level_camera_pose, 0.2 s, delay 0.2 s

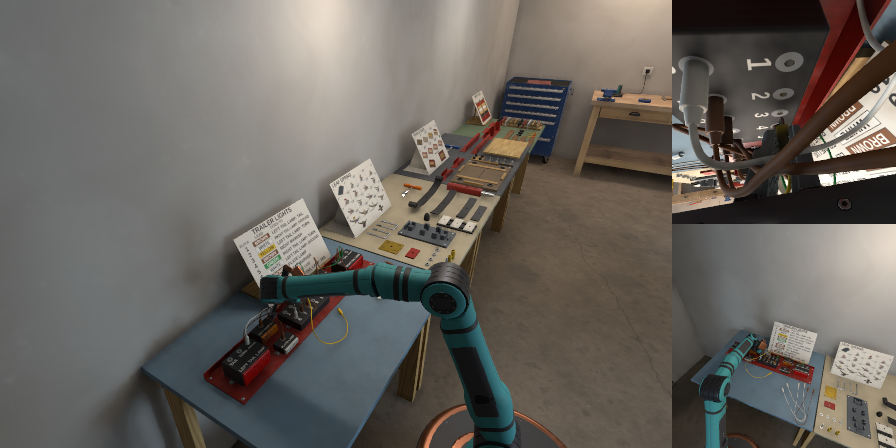R -168 968 1154, 21 70 68, -96 1 29, 11. Base. Camera 1859, -1 49 87, 100 1 0
R458742538521570568404501529011 B500500500

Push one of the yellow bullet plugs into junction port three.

R458742539521570568404500529000
